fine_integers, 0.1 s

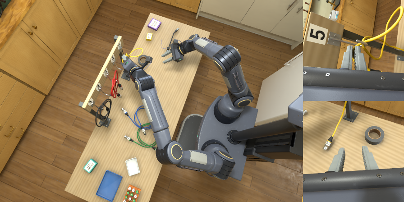R 550 -296 158, 66 39 -64, 50 -86 0, 36. L 707 -107 379, 73 -56 -39, -52 -9 -85, 5. Base. Camera 403 282 1222, 11 -26 -96, -93 -37 -1
54993,-29617,15768,-25684,-6940,-12004,3579,70690,-10652,37906,-14724,19078,-15363,461,0,0,0

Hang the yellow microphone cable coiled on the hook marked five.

54990,-29620,15768,-25684,-6938,-12001,3578,70647,-10600,37224,-14726,19090,-15351,38,4,1,1
